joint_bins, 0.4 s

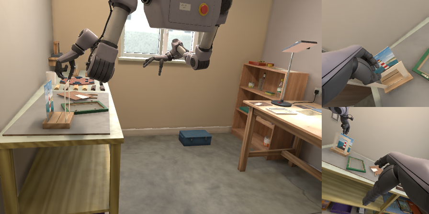R joints 23 9 86 69 -89 -57, 538 -133 262, -1 45 -89, 34 84 42, 96, tips 15 -12 123, 26 105 124, 5 106 125, -16 106 122, -40 102 103. L joints -15 21 125 -17 -103 78, 322 440 259, 0 0 -100, -25 -97 0, 15, tips 15 -32 124, 22 -62 125, 5 -61 125, -11 -40 66, -27 -38 59. Torso joints 768. Base. Camera -949 560 496, 85 -45 -29, -44 -89 8

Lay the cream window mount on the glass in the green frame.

128 128 128 128 128 128 255 128 128 128 128 128 128 128 128 128 128 128 128 128 128 128 124 121 114 122 146 131 40 128 128 128 128 128 128 128 128 128 128 128 128 128 128 128 128 128 128 128
